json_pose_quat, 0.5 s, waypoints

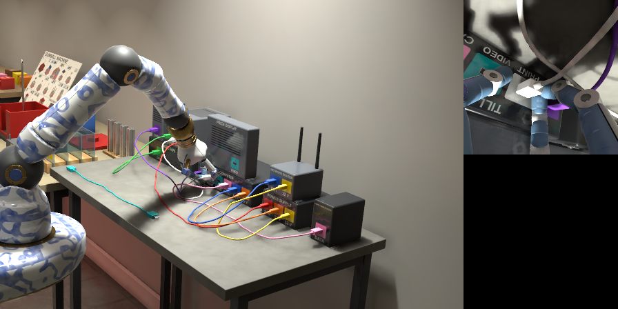R 653 87 39, 53 17 -83, -22 97 6, 22, tips 0 -42 146, 5 4 145, -8 3 147. Base. Camera -424 -1419 653, 59 75 -28, 80 -60 6
{"arm": {"position": [0.653, 0.087, 0.039], "rotation": [0.282, -0.097, 0.953, 0.058], "gripper": 0.022, "thumb": [0.000, -0.042, 0.146], "index": [0.005, 0.004, 0.145], "middle": [-0.008, 0.003, 0.147]}, "base": [0.000, 0.000, 0.000]}

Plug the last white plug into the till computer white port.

{"arm": {"position": [0.644, 0.087, 0.049], "gripper": 0.004, "thumb": [0.000, -0.038, 0.147], "index": [0.003, 0.002, 0.145], "middle": [-0.003, 0.002, 0.144]}}
